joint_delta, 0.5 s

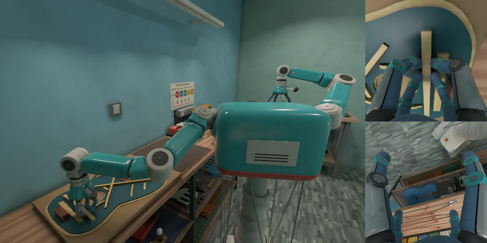R joints 104 64 -63 110 -61 103 164, 371 -195 346, 0 0 -100, 0 100 0, 126, tips 0 -73 123, 72 0 123, 0 72 123, -72 0 123. L joints -61 30 85 68 -117 97 104, -308 707 59, 0 3 -100, -94 -33 -1, 20, tips 0 17 123, 16 0 123, 0 -16 124, -18 0 123. Torso joints 467. Base. Camera -768 257 556, 95 14 -28, 14 -99 -2

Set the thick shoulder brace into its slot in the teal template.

L501509495488499503499485t500499500i499501500m500502499r503501498 B500500500
